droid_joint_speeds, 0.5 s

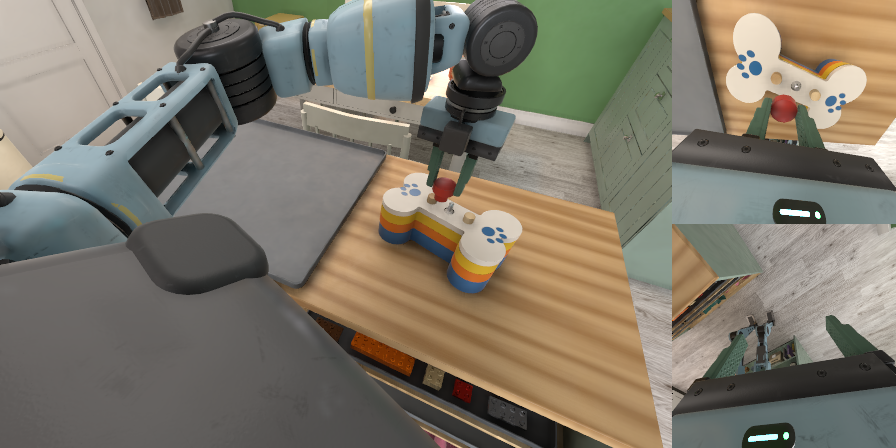R joints 16 132 13 119 128 -72 31, 383 -360 230, 1 0 -100, 0 -100 0, 110. L joints 120 37 -87 86 95 -97 62, 555 215 158, 0 0 -100, 21 -98 0, 34. Torso joints 435. Base. Head 46 46. Camera 155 57 467, 49 50 -72, 72 -70 0

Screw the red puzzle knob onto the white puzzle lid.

[0.00, 0.00, 0.00, 0.00, 0.00, 0.00, 0.00, 0.00, -0.02, -0.13, 0.00, -0.18, -0.03, 0.01, -0.06, 0.72, 0.000, 0.000, 0.000, 0.000, 0.00, 0.00]
